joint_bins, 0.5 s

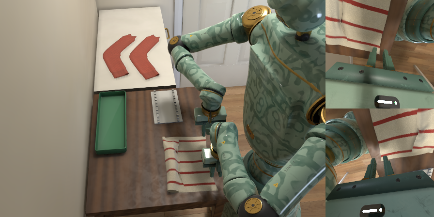R joints 69 29 -95 132 97 -114 60, 278 -83 63, -1 -1 -100, 99 -17 -1, 21. L joints 81 31 -105 129 93 -97 32, 308 94 59, 0 -1 -100, -99 15 -1, 18. Torso joints 312. Base. Camera 617 651 1006, -15 -68 -71, -97 23 -1

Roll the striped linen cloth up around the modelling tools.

104 130 126 106 95 143 100 49 106 126 123 106 101 141 111 43 128 128 128 128
